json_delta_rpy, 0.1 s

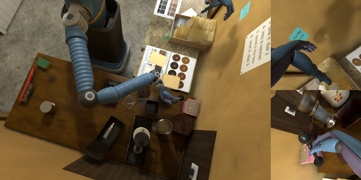R 843 -508 871, 100 -9 3, -6 -87 -49, 3, tips 15 32 144, 23 49 142, 6 50 143, -11 48 137. L 873 -13 1158, 0 0 -100, -100 0 0, 116, tips 15 27 139, 23 -111 142, 6 -111 142, -11 -112 137. Camera 600 -772 1982, -5 22 -97, 96 28 1

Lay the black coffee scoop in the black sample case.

{"right": {"position": {"x": -2.1, "y": -2.6, "z": 3.1}, "rotation": {"roll": 2.8, "pitch": -2.6, "yaw": -1.3}, "grip": 0.00}, "left": {"position": {"x": 0.7, "y": 0.2, "z": -0.5}}}
